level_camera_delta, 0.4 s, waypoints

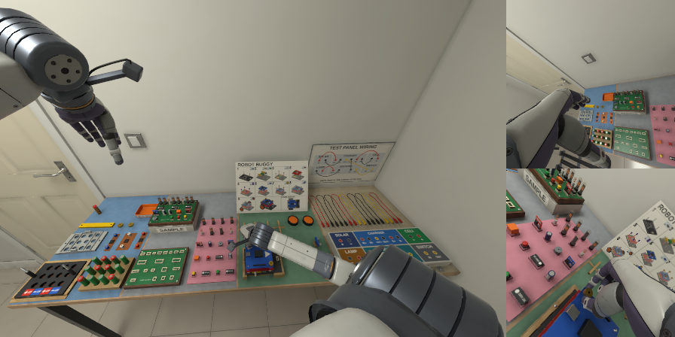R -26 696 418, 0 100 -1, -39 0 92, 3, tips 14 33 124, 16 60 126, 7 43 72, -10 40 64, -21 40 58. L -335 198 365, 0 100 0, 61 0 -80, 96, tips 15 12 123, 21 -106 124, 4 -106 125, -13 -107 122, -28 -104 102. Base. Camera 788, 0 57 82, 100 0 0

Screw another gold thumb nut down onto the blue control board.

R499499500501609500497t503513496i502486495m500500495r500500496l500500497 L500501501 B500500500
